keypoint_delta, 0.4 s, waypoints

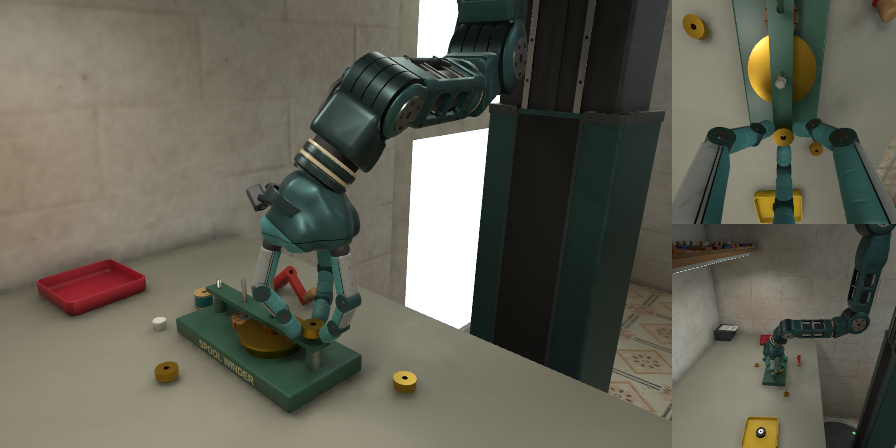R -24 262 475, 1 100 0, 97 -1 25, 25, tips 0 -22 152, 18 10 152, -18 10 152. Base. Camera 340, 0 31 95, 100 0 0

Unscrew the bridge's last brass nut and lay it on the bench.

R500499499506500544492501456t500501501i500500501m500500500 B500500500
